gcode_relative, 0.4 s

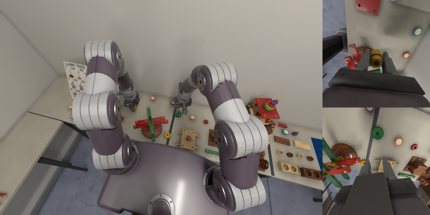R 438 6 178, 0 0 -100, 43 -90 -1, 37. L 382 295 177, 1 1 -100, 100 0 1, 36. Base. Camera 8 19 917, 49 13 -86, 25 -97 0

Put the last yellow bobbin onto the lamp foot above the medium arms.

T1 G91 G1 X-11.1 Y-91.2 Z-2.2
T2 G91 G1 X-27.8 Y-67.5 Z56.6 A0.0 B0.0 C0.0 S26.3
